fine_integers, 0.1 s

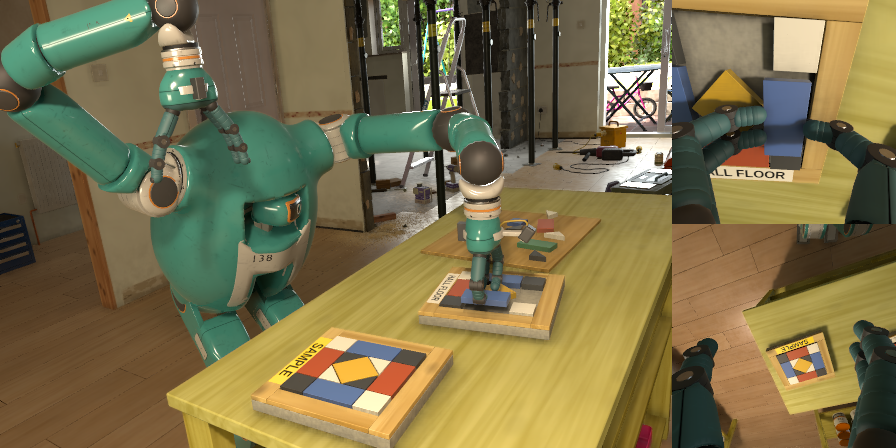R 357 -257 326, 0 0 -100, 0 100 0, 126, tips 0 -75 146, 12 74 147, -12 74 147. L 633 96 43, 0 1 -100, 41 -91 -1, 31, tips 0 25 130, 12 -23 131, -12 -23 131. Base. Camera 1192 -651 468, -76 59 -28, 64 76 -10
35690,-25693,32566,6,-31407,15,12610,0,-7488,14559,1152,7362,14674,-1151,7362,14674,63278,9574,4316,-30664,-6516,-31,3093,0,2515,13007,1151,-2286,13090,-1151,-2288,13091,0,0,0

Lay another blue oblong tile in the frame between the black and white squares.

35667,-25665,32581,6,-31409,1,12610,0,-7487,14560,1151,7360,14675,-1151,7360,14675,63670,9135,4361,-30718,-6441,-147,1607,0,1797,12667,1151,-1735,12853,-1152,-1737,12853,-25,18,1
